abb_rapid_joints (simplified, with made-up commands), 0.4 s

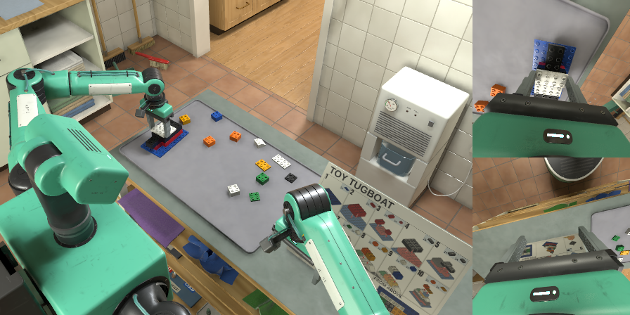R joints 100 65 -78 131 -73 103 -111, 405 -276 255, 0 0 -100, 0 100 0, 110. L joints 92 71 -101 99 89 -81 39, 556 468 70, -1 0 -100, -19 98 0, 63. Torso joints 599. Base. Camera -74 -566 1158, 49 50 -72, 72 -69 1
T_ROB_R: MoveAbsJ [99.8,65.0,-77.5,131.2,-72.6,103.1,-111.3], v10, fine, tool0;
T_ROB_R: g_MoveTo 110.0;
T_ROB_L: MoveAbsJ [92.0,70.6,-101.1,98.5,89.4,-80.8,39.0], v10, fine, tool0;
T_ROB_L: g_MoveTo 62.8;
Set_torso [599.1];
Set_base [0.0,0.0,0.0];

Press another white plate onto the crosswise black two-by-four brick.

T_ROB_L: MoveAbsJ [91.6,70.5,-101.2,98.6,89.2,-80.4,39.2], v20, fine, tool0;
T_ROB_L: g_MoveTo 49.6;
Set_base [-0.2,0.0,0.0];
